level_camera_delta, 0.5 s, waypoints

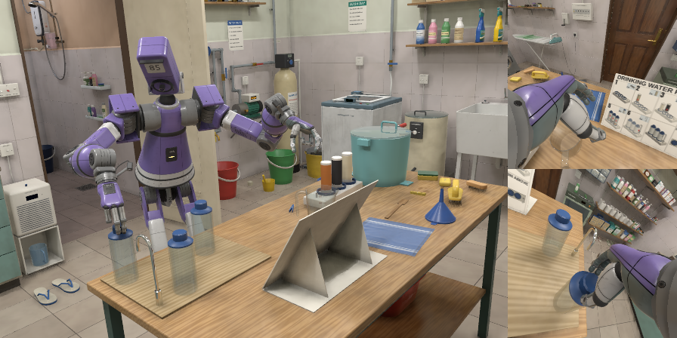R -448 548 1323, 0 100 0, 37 0 -93, 51, tips 15 14 125, 24 80 125, 6 81 125, -10 40 66. L 166 412 1639, -4 82 -57, -100 0 6, 64, tips 15 -7 125, 24 -86 126, 6 -86 126, -10 -40 66. Base. Camera 742, -2 28 96, 100 5 0

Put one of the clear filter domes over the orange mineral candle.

R500501500500500500473t500505500i500490500m500490500r500500500 L500500500500500500501t500500500i500499500m500500500r500500500 B500500500
